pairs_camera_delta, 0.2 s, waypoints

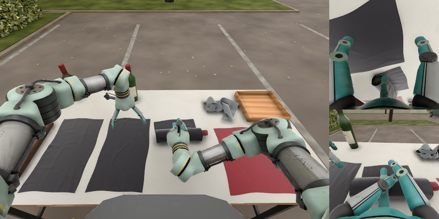R 47 62 708, -7 -54 84, 87 38 31, 30, tips 0 34 130, 13 13 155, -16 8 155. L -178 41 767, 0 71 71, -21 -69 69, 142, tips 0 82 147, 71 -41 146, -71 -41 146. Base. Head 0 45. Camera 1473, 0 -70 -71

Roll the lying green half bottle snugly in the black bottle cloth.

R: position x=+0 y=+7 z=-3 rotation rx=+0.1 ry=+0.0 rz=+0.0 grip=-1 thumb thumb_x=+0 thumb_y=+0 thumb_z=+0 index index_x=+0 index_y=+0 index_z=+0 middle middle_x=+0 middle_y=+0 middle_z=+0 | L: index index_x=+0 index_y=-1 index_z=+0 middle middle_x=+0 middle_y=+0 middle_z=+0 | base forward=+0 left=+0 turn_left=+0.0 | head pan=+0.1 tilt=+0.0
